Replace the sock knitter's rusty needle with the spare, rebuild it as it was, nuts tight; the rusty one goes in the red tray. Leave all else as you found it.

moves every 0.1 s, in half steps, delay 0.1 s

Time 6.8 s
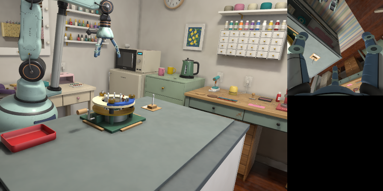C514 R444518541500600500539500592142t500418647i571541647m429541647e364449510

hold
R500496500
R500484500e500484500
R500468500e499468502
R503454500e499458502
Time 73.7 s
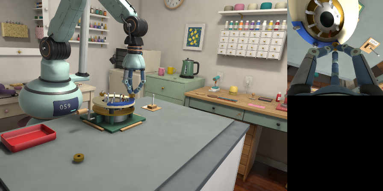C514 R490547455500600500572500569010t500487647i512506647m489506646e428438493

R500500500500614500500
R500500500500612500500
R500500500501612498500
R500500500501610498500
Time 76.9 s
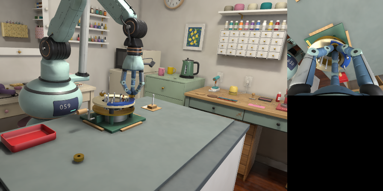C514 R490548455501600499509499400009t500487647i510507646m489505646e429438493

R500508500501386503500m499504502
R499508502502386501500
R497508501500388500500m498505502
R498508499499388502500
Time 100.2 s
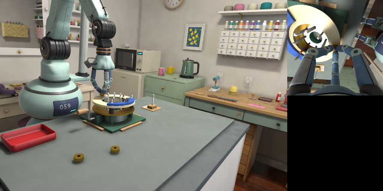C514 R458551463500600500444500583010t500487646i511506646m489508646e410427501

R499490502500542500500
R499494502500586500500i498500499m501497499
R500498500500606500500i496500499m503496499
R501500498500610500500i496500499
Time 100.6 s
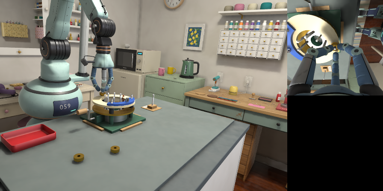C514 R458549463500600500479500598014t500487646i515506648m486509648e409427502

R500500500500612500500m502498499
R500500500500612500500
R500500500500610500500
R500502500501612498500
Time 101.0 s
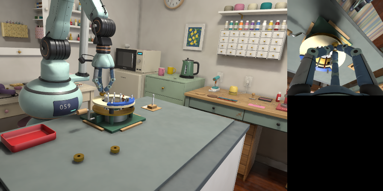C514 R458549463500600500558500581010t500487646i512506647m489507647e409426502

R500502500501610498500
R500500500502612501500
R500500500502612501500
R500500500500610500500
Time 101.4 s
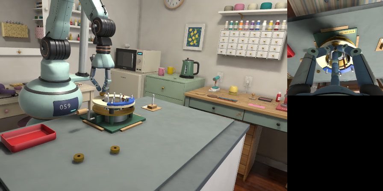C514 R458549463500600500599500513010t500487646i512506647m489506647e409427502

R500500500500612500500
R500500500501612498500
R500500500501610498500
R500500500500610500500
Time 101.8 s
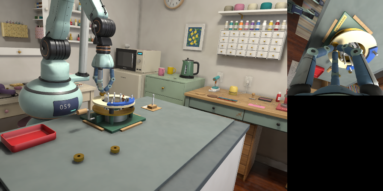C514 R458549463500600500577500436010t500487646i512506647m489506647e409426502

R500500500502610501500
R500500500500610500500
R500500500500614500500
R499500502501610498500
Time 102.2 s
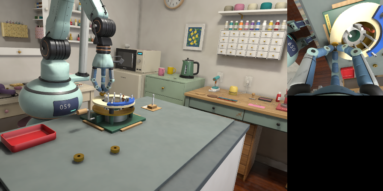C514 R458549463500600500505500400010t500487646i512506647m489506647e409427502

R500500500501610498500
R500500500500612500500
R500500500500610500500
R500500500500612500500
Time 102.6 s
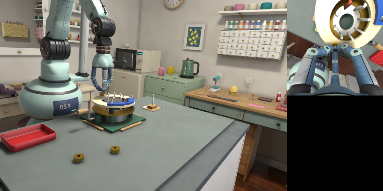C514 R458549463500600500430500429010t500487646i512506647m489506647e409426502

R500500500500610500500
R500502500500604500500
R500500500500564500500
R500500500500522500500
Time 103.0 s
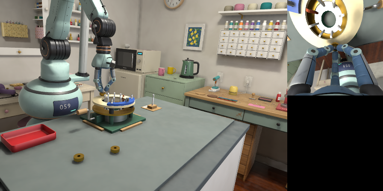C514 R458549463500600500400500497010t500487646i512506647m489506647e409427502

R500500500500504500500
hold
R500502500
R500510500
R500516500500492500500
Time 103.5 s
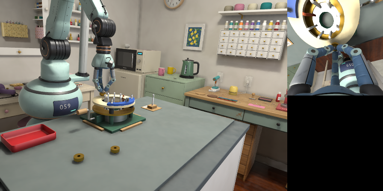C514 R458549463500600500400500501010t500487646i512506647m489506647e409427502

R500512500500454500500
R499508502500414500500
R500508500500392500500
R500506500500386500500
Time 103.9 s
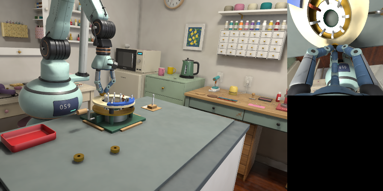C514 R458551463500600500405500470009t500487646i511507646m489505646e410427501

R502506501500388500500m500502501
R500506500500386500500
R500506500500386500500m500503501
R500506500500386500500i502499501
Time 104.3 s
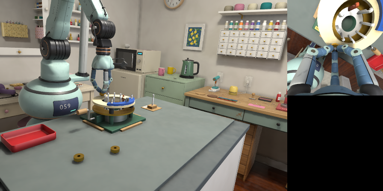C514 R458551463500600500457500410009t500486646i511507646m489505646e410427501

R500506500499388502500t500501500
R500506500499388502500m499504501
R499506502501386503500
R499506502501388503500
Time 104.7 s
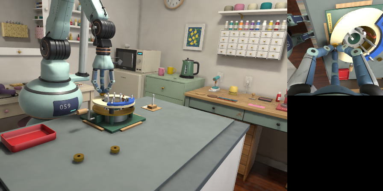C514 R458551463500600499538499407009t500486647i511507646m490506646e410427501

R500508500500388500500
R500508500500388500500i502498501m498503502
R500506500499386502500m498503502
R500506500499388502500
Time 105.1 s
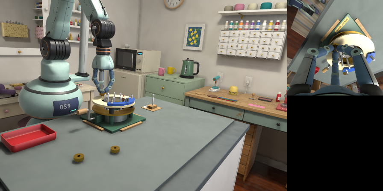C514 R458551463501600500594499465010t500487647i511507646m489507646e410427501

R498508499499388502500i503498501
R498508499499386502500
R500508500499388502500
R500508500500388500500
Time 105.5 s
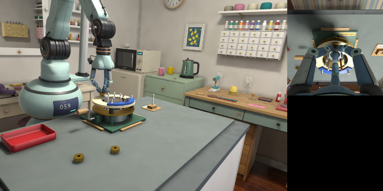C514 R458551463500600500589500545010t500487647i511507646m490507646e410427501

R498508499500388500500m497502502
R498508499499388502500i503498502
R500508500497386501500
R500508500498390499500m497502502
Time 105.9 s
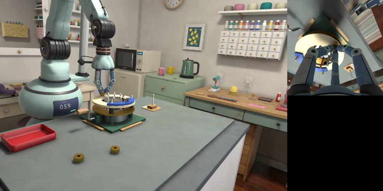C514 R458551463500600500527500596009t500487647i511507646m490507646e410427501

R500508500500388500500m496502502
R501506498499396502500m496503502
R501498498499434502500
R500490500500480500500
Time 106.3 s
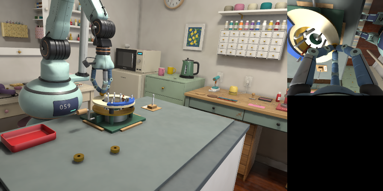C514 R458550463500600500450500587009t500487647i510506647m489506647e410427501

R500490500501540498500
R500496500498586499500i499501499m502499499
R500500500500608500500i498502499m503498499
R500500500500610500500
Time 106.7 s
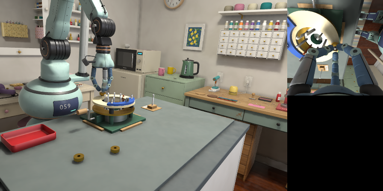C514 R458549463500600500470500595013t500487647i513505648m486509648e409426502

R500500500500612500500m501498499
R500500500500610500500
R500500500503608499500
R500500500503610499500
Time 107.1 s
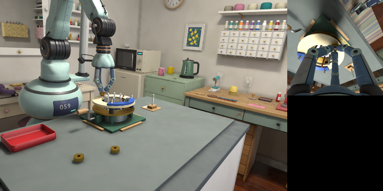C514 R458549463500600500549500587010t500487646i511507647m489506647e409426502

R500500500500610500500
R500500500500610500500
R500502500500610500500
R500502500502610501500
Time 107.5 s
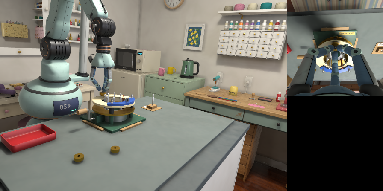C514 R458549463500600500597500523010t500487646i511507647m489506647e409426502

R500500500502610501500
R500500500500610500500
R500500500500612500500
R500500500501610498500
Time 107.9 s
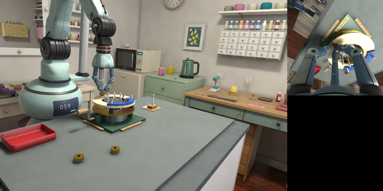C514 R458549463500600500583500444010t500487646i511507647m489506647e409426502

R500500500501610498500
R500500500500612500500
R500500500500610500500
R500500500500612500500
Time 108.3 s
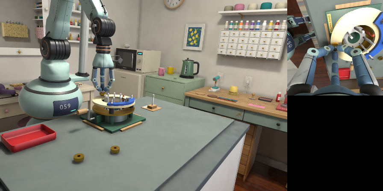C514 R458549463500600500516500401010t500487646i511507647m489506647e409426502

R500500500500610500500
R500500500500610500500
R500500500501612498500
R500500500501612498500
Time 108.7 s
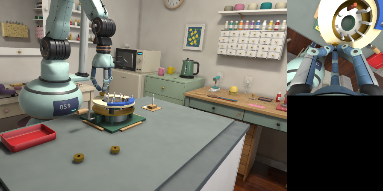C514 R458549463500600500438500422010t500487646i511507647m489506647e409426502

R500500500500610500500
R500500500502604501500
R500500500500566500500
R500500500500524500500
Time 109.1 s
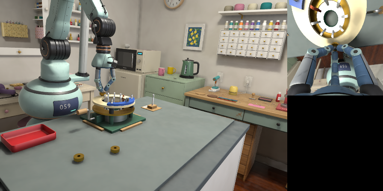C514 R458549463500600500400500491010t500487646i511507647m489506647e409426502

hold
hold
R500510500
R500518500500492500500
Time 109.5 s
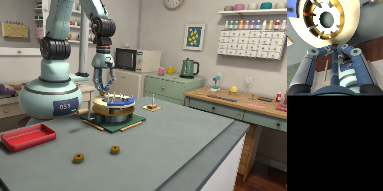C514 R458549463500600500400500501010t500487646i511507647m489506647e409426502

R500514500500454500500
R500508500500414500500
R500508500500392500500m501501500
R500508500500388500500
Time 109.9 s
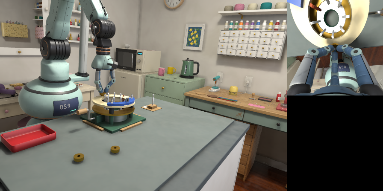C514 R458550463500600500405500469009t500487647i511507646m488505646e410427501

R500508500500390500500m501502500
R500508500500388500500
R500508500500388500500m501502501
R499506502499384502500m500502501
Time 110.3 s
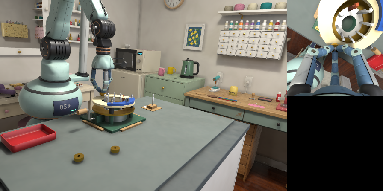C514 R458550463500600500457500410009t500487646i510507646m489506646e410427501

R499506502499388502500i502499500
R500506500500388500500i502499500
R500506500500386500500i502498501m500503501
R500506500500386500500
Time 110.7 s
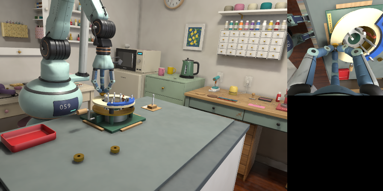C514 R458550463500600500537500407009t500487647i511507646m489506646e410427501

R500506500499388502500m499503502
R500506500499386502500
R499506502499388502500
R500508500499386502500m498504502
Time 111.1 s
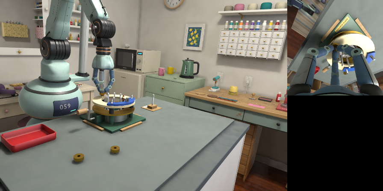C514 R458550463500600500594500465009t500487647i511507646m490506646e410427501

R500508500499386502500i502498501
R498508499500388500500
R498508499500388500500
R498508499499388502500m497504502
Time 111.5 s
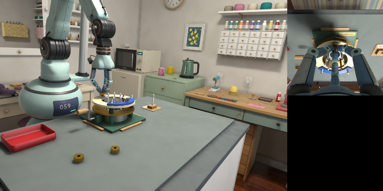C514 R458550463501600500589499545009t500487647i511507646m490506646e410427501

R500508500499386502500
R500508500499386502500m497504502
R500508500499386502500
R500508500498386499500m496505502
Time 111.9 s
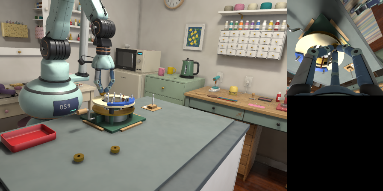C514 R458550463500600500528500596009t500487647i511507646m490506646e410427501

R500508500498388499500
R501506498500396500500i502497502
R501498498500434500500
R500490500500482500500m496504502
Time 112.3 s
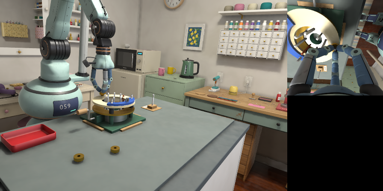C514 R458550463500600500449500586010t500487647i511507647m489507647e410427501

R500492500500540500500m499500500
R500496500500586500500i499501499m502497499
R500500500500608500500i498502498
R500500500500612500500m502497499
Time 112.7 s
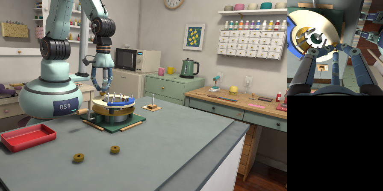C514 R458549463500600500469500595012t500487646i513504648m487509648e409426502

R500500500500612500500
R500500500500610500500i500501500
R500500500500610500500
R500500500502610501500
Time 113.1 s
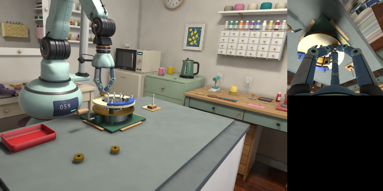C514 R458549463500600500549500587010t500487646i511506646m488507647e409426502

R500500500503612499500
R500500500501610498500
R500500500500610500500
R500500500500610500500
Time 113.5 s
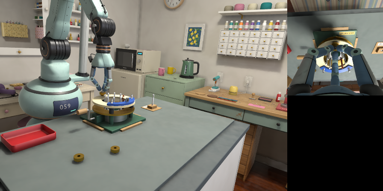C514 R458549463500600500597500522010t500487646i511506646m488507647e409426502

R500500500500610500500
R500500500500612500500
R500500500503612499500
R500500500503612499500
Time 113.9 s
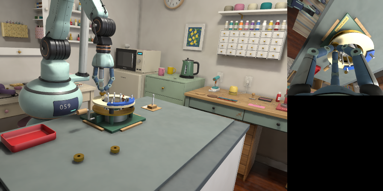C514 R458549463500600500583500444010t500487646i511506646m488507647e409426502

R500500500500610500500
R500502500500612500500
R500500500500610500500
R500500500500612500500
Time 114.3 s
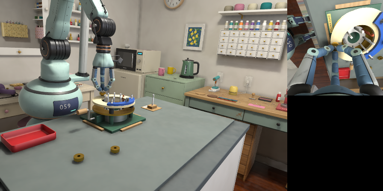C514 R458549463500600500515500401010t500487646i511506646m488507647e409426502

R500500500500612500500
R500500500501610498500
R500500500501612498500
R500500500500610500500
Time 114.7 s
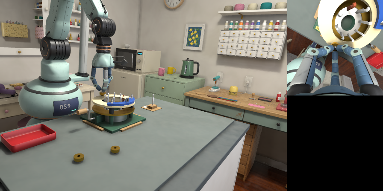C514 R458549463500600500437500422010t500487646i511506646m488507647e409426502

R500500500502612501500
R500500500500602500500
R500500500500564500500
R499500502500522500500
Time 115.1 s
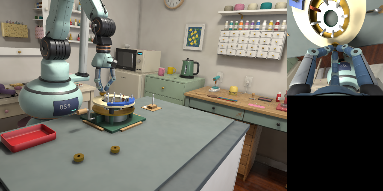C514 R458549463500600500400500491010t500487646i511506646m488507647e409426502

hold
hold
R500510500
R501518498500492500500
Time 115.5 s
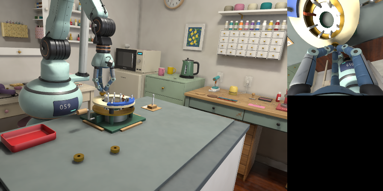C514 R458549463500600500400500501010t500487646i511506646m488507647e409426502

R501514498500454500500
R501508498500414500500
R501508498500394500500
R500508500500388500500
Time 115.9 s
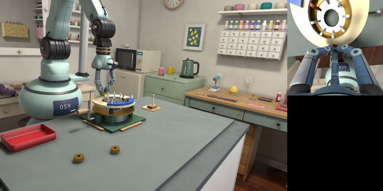C514 R458550463500600500405500470009t500487647i510507646m488505646e410427501

R502508501498388499500i502500501m501502501
R502508501500388500500
R503508499500386500500i502499501
R503508499500386500500
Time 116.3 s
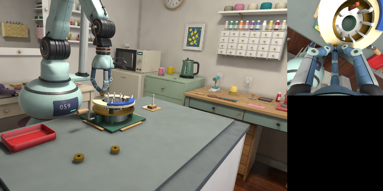C514 R458550463500600500457500410009t500487647i511507646m489505646e410427501

R502508501500388500500m500503501
R502508501500388500500
R502508501500386500500
R500508500500388500500
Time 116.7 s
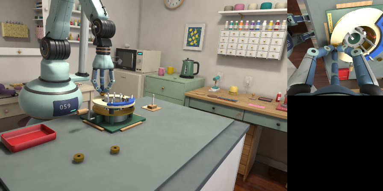C514 R458550463500600500538500408009t500487647i510507646m488505646e410427501

R500508500500388500500i503499502m501504502
R502508501499386502500
R501508503499388502500
R499508502501388503500m500505501
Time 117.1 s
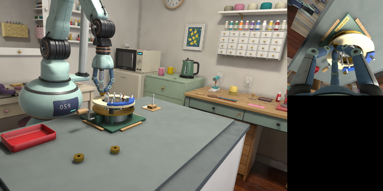C514 R458550463501600499594499465009t500487647i511507646m489505647e409427501

R499508502501388503500i503499501
R500508500500386500500
R497508501500386500500i504499501
R497508501499386502500m499504501
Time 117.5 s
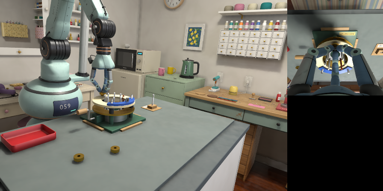C514 R458550463500600500589500545009t500487647i511507646m490507646e410427501

R500508500499388502500m498503501
R500508500499388502500i504499502
R498508499500390500500m498503502
R498508499500388500500
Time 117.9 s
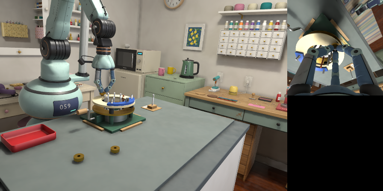C514 R458550463500600500527500596009t500487647i511507646m490507646e410427501

R498508499499388502500m498503502
R500506500497394501500m497503502
R500498500500432500500
R498490499500476500500i505498502m497502502
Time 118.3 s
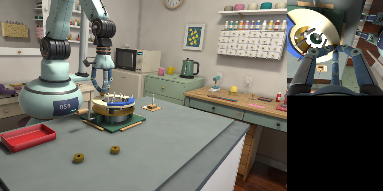C514 R458550463500600500449500586009t500487646i511507646m490507646e410427501

hold
Ri498501499m500498499
Rm501497498
Ri497501499
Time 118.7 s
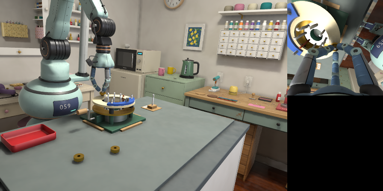C514 R458549463500600500441500580013t500487646i514505648m487509648e409426502

R500498500500506500500t500494500i503503499m496502499
R500498500500540500500t500488500i509506499m490506500
R500500500500576500500t500489500i509506500
R500502500500594500500
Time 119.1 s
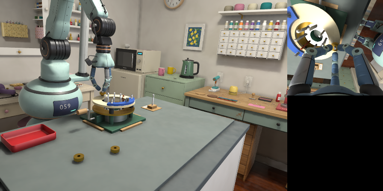C514 R458548463500600500451500587020t500481647i515508646m484509646e409426502

R500500500500600500500
R500500500501598498500
R500500500501600498500
R500500500502598501500
